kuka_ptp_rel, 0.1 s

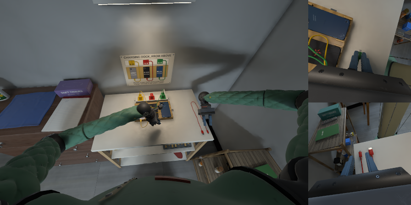R joints 65 60 -105 93 -75 100 -147, 509 -460 851, -82 0 -57, 0 100 0, 34. L joints 38 30 -72 115 -129 69 -11, 551 -89 877, 4 -47 -88, -100 -9 1, 11. Torso joints 857. Base. Head -6 50. Camera 140 -12 1611, 63 -7 -77, -10 -99 0

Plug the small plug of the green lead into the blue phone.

L: PTP_REL {A1 -1.68, A2 -1.03, A3 1.01, A4 0.63, A5 -4.76, A6 1.64, A7 7.32}
L: GRIP(1.7)
